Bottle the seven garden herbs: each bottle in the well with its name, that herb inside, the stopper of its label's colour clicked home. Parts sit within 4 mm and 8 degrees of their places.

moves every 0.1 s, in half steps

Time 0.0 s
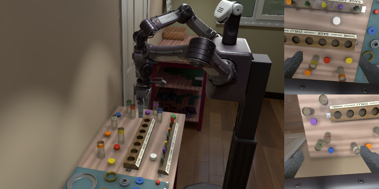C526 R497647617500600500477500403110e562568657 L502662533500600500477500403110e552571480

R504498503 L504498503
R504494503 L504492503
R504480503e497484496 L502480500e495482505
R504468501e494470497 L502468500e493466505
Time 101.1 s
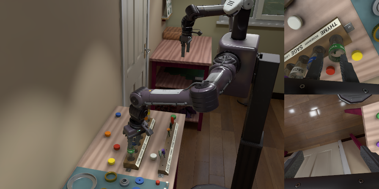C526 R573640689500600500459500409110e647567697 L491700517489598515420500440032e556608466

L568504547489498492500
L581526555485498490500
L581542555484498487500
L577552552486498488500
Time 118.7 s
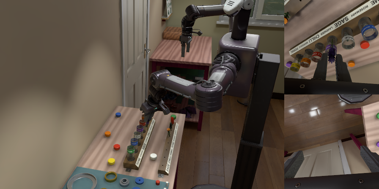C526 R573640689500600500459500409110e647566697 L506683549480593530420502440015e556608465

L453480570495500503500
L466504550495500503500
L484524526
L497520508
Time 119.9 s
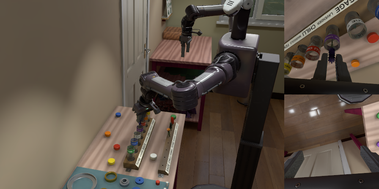C526 R573641690500600500459500409110e647566697 L497694561480595525420499440015e541614477

L505538497
L502522498
hold
hold
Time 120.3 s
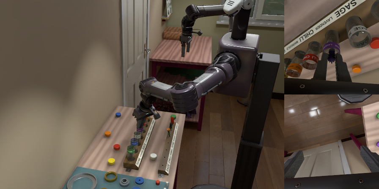C526 R573640689500600500459500409110e647566697 L497701561480595525420499440015e540615478

L502498500
L502498500500500500515
hold
hold
hold
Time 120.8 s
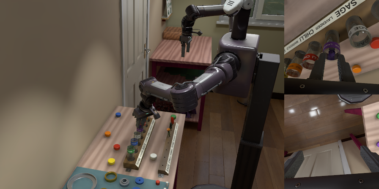C526 R573640689500600500459500409110e647566697 L497701561480595525420499440023e540615478

hold
hold
L508498499
L532490501499500496500
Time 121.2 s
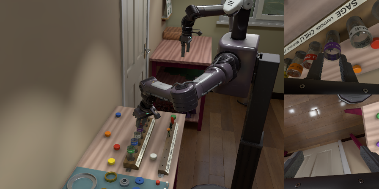C526 R573640689500600500459500409110e647566697 L499701561481595525420500440030e540615478

L562482505499500490500
L590492509498502486500
L610508510499502482500
L616514511499500480500
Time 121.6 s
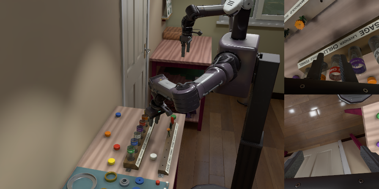C526 R574640689500600500459500409110e647566697 L519700563492597524420509441030e542615476

L610516508497500481500
L590516507498502484500e490504513
L566514506500502488500e493504507
L534506503
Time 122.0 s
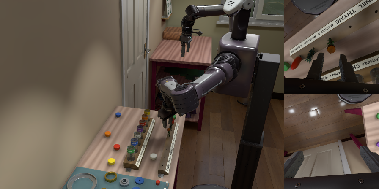C526 R573640689500600500459500409110e647566697 L537704565503597523421516441030e541616477

L512502500500500498500
hold
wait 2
L502498500
L504506501
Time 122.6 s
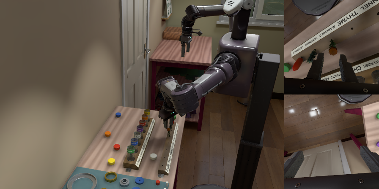C526 R573640689500600500459500409110e647566697 L537704565503597523421517441030e541617477

L504522501
L506532501498500500500
L508530501
L504518501
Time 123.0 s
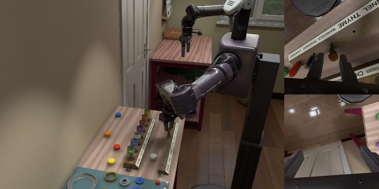C526 R573640689500600500459500409110e647566697 L538710565503597522421516441030e539619479

L504506499
hold
hold
hold
